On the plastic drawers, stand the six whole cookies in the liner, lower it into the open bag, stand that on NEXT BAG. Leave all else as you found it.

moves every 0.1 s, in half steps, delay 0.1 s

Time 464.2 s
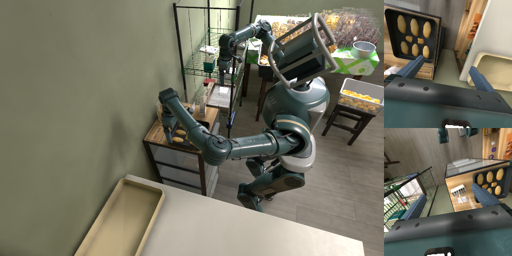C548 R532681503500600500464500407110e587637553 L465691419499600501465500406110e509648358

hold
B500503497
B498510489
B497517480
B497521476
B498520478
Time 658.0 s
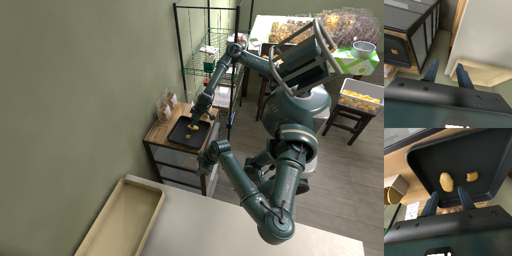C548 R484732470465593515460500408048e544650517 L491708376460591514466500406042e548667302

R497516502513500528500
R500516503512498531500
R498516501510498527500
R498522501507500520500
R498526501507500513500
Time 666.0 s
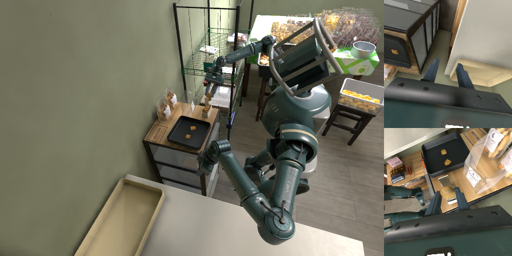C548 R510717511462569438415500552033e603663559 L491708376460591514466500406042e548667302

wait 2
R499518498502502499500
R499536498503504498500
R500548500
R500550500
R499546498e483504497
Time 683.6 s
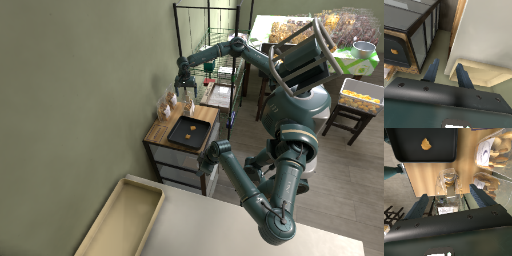C548 R476708505499600500402499518100e549644522 L492708375460591514467500406042e549667301

R516500518500504500500 B502500510
R517502520499506498500 B502499512
R521500522499506498500 B502499513
R523498525500506500500 B503500515
R524500527500506500500 B504500516
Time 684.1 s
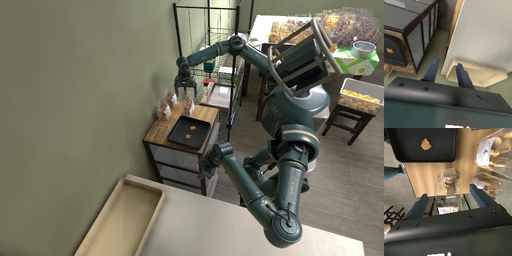C548 R476708505500600500402500519100e548643525 L493708371459591513471500404042e553667299

R525500529500506500500 B504500517
R528500532500508500500 B503499518
R529500533500508500500 B503499519
R532500534500508500500 B504499521
R531500537502508499500e533490528 B505500522
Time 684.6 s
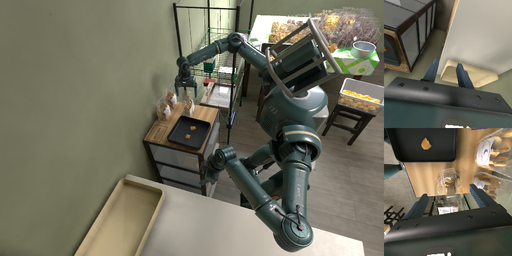C548 R477708505500600500402500518100e547642530 L495708364459591510477500403042e560667297

R532500538502508499500e534490530 B505500522
R535500539500510500500e536494533 B504500523
R536500540500510500500 B504499523
R536500540500510500500 B505499524
R536498540500510500500 B505499524
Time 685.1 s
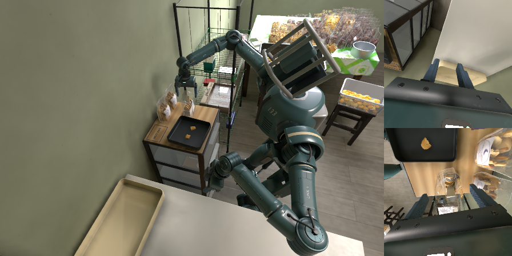C548 R477708505499600500402499519100e544640535 L498708355458591506486500401042e568667294

R538500542499510498500 B505500525
R539500541499510498500 B505500525
R538500542502510499500 B505499525
R536500543502510499500 B505499524
R538500542500510500500 B505499524
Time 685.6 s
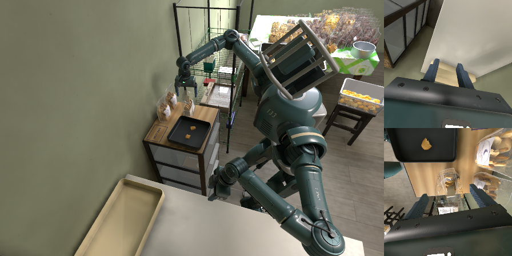C548 R476708505500600500402500519100e542642540 L502708346458591502495500400042e578667292

R536500540500508500500 B504500524
R535500539500508500500e539510531 B504500524
R534500537500510500500 B504500523
R533500536500510500500 B505499522
R531500537502508499500 B505499521
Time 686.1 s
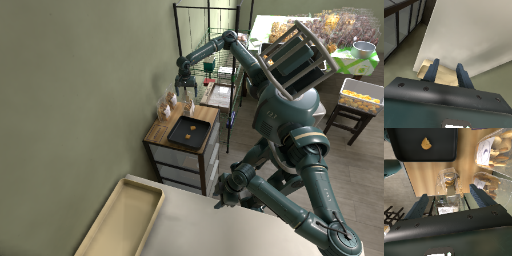C548 R477708505499600500402499518100e541645544 L507708338458591499504500400042e588667290

R530500535502508499500 B504499520
R529500533500508500500 B503500519
R528500529500506500500 B503500518
R525500529500506500500 B504500517
R521500526499506498500 B503499516
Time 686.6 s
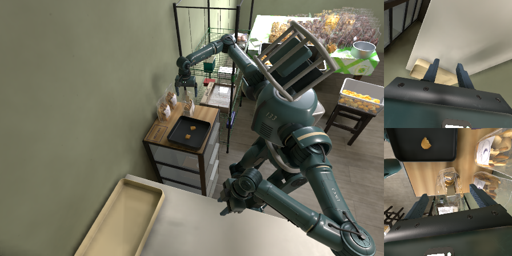C548 R477708505499600500402499518100e539652547 L512708332458591496511500401042e596667290

R520500525499506498500 B503499514
R520500520500506500500 B502500512
R516500518 B502500511
R513500515502504499500 B502500510
R512500513 B502500508
